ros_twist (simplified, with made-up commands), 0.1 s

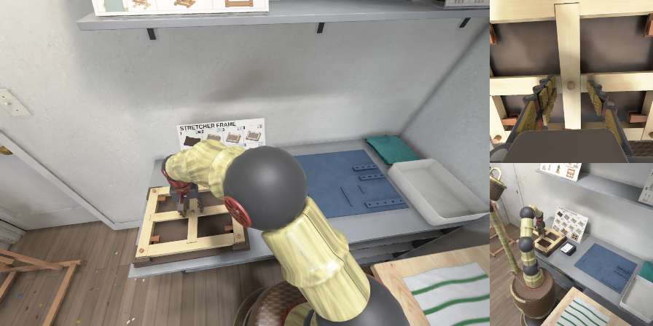R 434 413 882, -1 2 -100, 14 -99 -2, 57. Base. Camera 54 196 1608, 66 -1 -75, -1 -100 0

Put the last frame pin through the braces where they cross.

twist: {linear: {x: 0.000, y: 0.000, z: 0.000}, angular: {x: 0.00, y: 0.00, z: 0.00}}
gripper: {position: 0.070}
cmd_vel: {linear: {x: 0.000, y: 0.000}, angular: {z: 0.00}}
